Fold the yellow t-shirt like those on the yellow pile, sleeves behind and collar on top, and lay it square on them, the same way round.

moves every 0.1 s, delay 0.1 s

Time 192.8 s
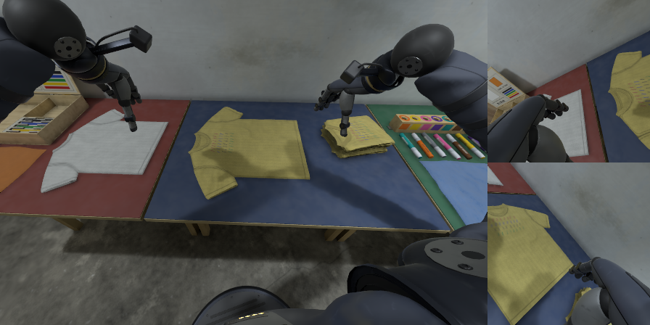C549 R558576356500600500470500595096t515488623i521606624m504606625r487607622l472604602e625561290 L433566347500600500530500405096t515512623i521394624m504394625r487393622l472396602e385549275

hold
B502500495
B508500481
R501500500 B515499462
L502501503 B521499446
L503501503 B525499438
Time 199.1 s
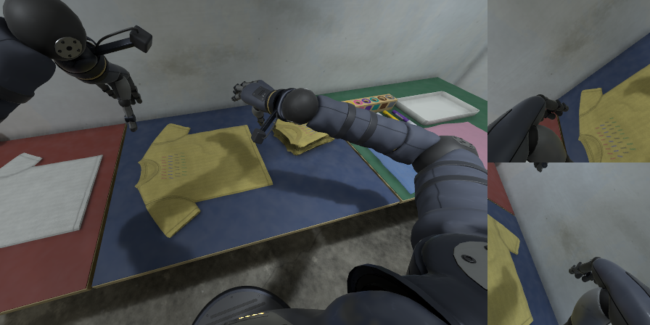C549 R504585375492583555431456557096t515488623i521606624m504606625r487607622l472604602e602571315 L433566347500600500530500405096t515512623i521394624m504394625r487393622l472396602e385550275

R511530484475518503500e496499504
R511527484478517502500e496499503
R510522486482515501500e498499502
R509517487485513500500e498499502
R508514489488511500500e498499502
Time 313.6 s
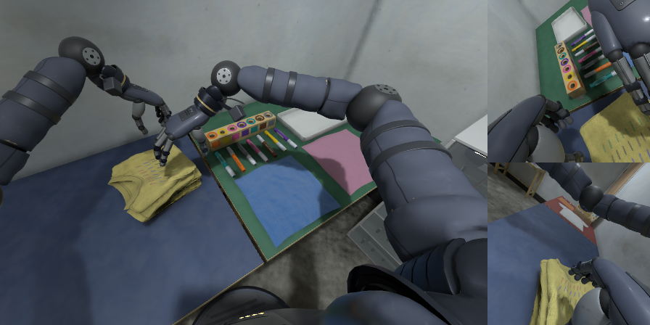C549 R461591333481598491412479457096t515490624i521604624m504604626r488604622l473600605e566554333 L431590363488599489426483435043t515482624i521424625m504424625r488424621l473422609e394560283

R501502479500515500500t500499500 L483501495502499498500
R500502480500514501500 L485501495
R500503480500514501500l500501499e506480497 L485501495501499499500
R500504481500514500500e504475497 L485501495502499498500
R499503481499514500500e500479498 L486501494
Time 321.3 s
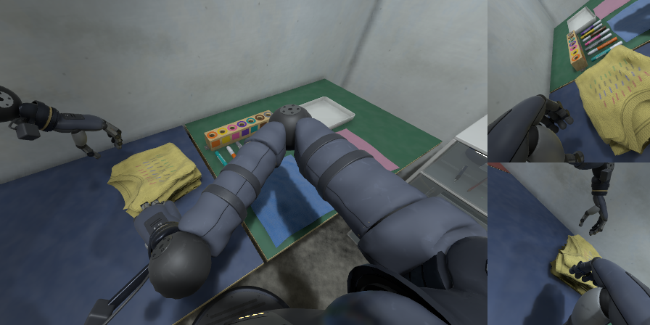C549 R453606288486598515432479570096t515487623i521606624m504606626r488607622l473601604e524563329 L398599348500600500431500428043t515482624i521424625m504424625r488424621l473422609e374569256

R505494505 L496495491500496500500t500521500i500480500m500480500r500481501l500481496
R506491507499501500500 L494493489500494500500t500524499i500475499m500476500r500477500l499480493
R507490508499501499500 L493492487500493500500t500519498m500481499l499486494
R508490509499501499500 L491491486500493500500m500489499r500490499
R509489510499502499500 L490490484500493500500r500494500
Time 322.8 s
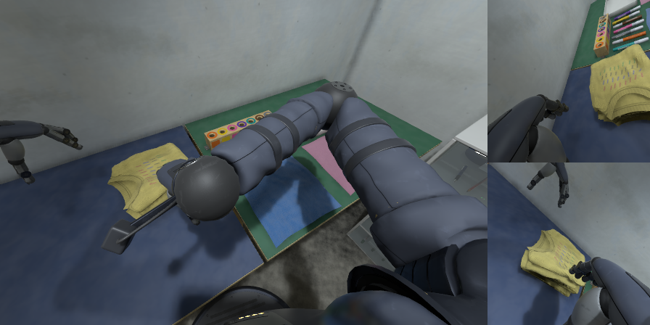C549 R466589302491599510436487576096t515487623i521606624m504606626r488606622l473601604e545553334 L384585324500600500466500406096t515512623i521395624m503394625r487393622l471395602e364562228

R509487511499502498500 L490490482500492500500
R508488510499501499500 L490490483500492500500
R508489509499501499500 L491490485500493500500
R508490509499501499500 L492491487500494500500
R507491508499501500500 L493493488500494500500
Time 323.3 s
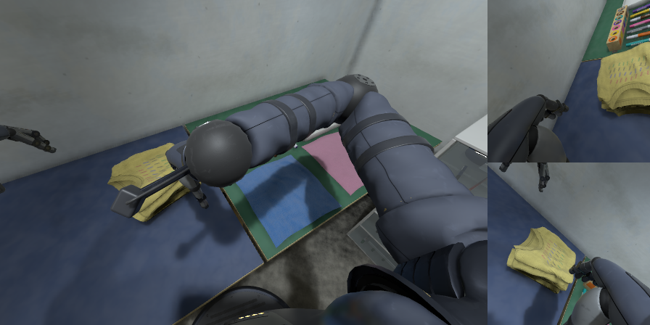C549 R471582308494599508438490578096t515487623i521606624m504606626r488606622l473601604e553550335 L378579315500600501480500402096t515512623i521395624m504394625r487393622l471395602e363558217

R505493506499501500500 L495495490500495500500
R503496503 L497497494
R501499501
L500500500499500500500
hold
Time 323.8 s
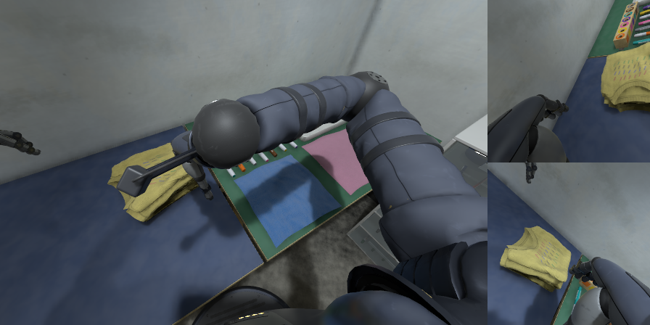C549 R473579311494600507439491579096t515487623i521606624m504606626r488607622l473601604e556549335 L376577311500600501487501401096t515512623i521395624m504394625r487393622l471395602e363556213

hold
hold
hold
hold
hold
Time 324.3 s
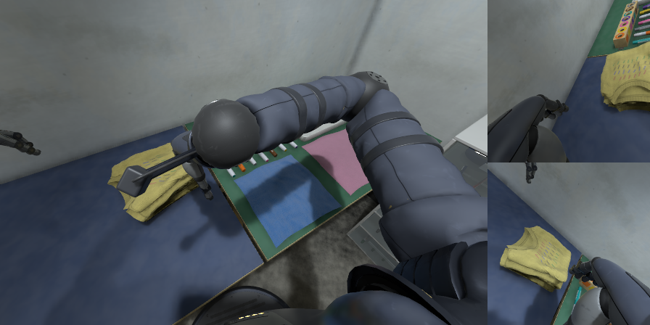C549 R473579311494600507439491579096t515487623i521606624m504606626r488607622l473601604e556549335 L376577311500600500487500401096t515512623i521395624m504394625r487393622l471395602e363556213

hold
hold
hold
hold
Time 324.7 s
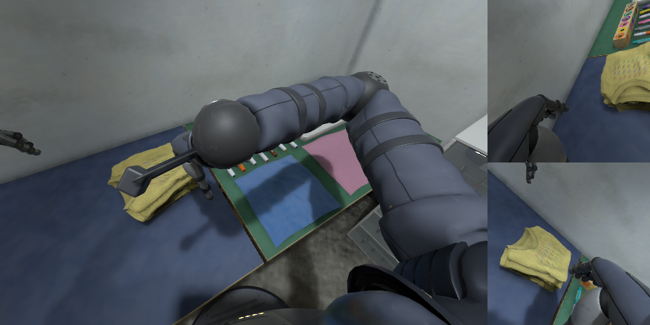C549 R473580311494600507439491579096t515487623i521606624m504606626r488607622l473601604e556549334 L376577311500600500487500401096t515512623i521395624m504394625r487393622l471395602e363556213

hold
hold
hold
hold
hold
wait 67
done
